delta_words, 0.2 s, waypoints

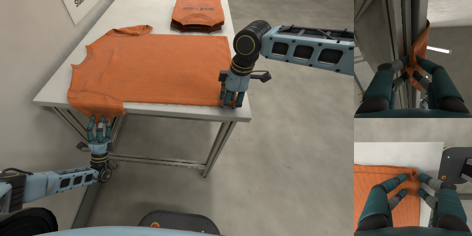R 178 424 375, 0 100 1, -9 1 -100, 22, tips 19 -19 131, 19 19 131, -19 17 131, -19 -20 131. L -293 499 352, 6 -71 70, -6 -71 -70, 0, tips 19 5 132, 19 -9 132, -19 -10 132, -19 5 132. Base. Head 6 54. Camera 1240, 0 81 58, 100 0 0

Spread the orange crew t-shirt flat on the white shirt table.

R down 3 away 3 tipaway 0 close 9t500505500i500496500m500494500r500504500 L right 0 open 1t500467475i500545461m500544463r500459461 B500500500
